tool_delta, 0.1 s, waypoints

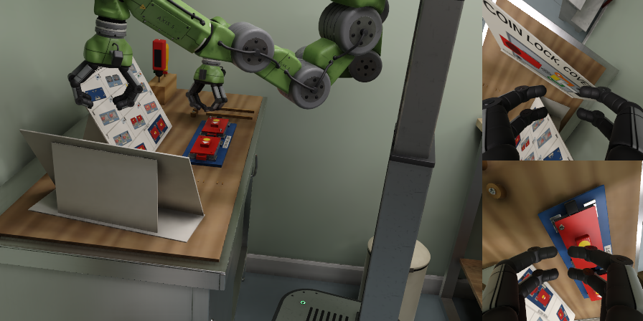R -84 545 1586, -9 98 -18, 89 -1 -46, 13, tips 18 -14 131, 18 15 130, -18 15 131, -18 -14 130. L -265 356 1026, -13 99 -5, -91 -14 -38, 45, tips 18 31 131, 18 -30 131, -18 -30 131, -18 29 130. Base. Camera 621, 3 41 91, 100 -6 0

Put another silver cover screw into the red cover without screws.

R534451496503500513499t500500500i500499501m500500500r500500500 L500500500500500500499t500499500i500500500m500501499r500500500 B500500500
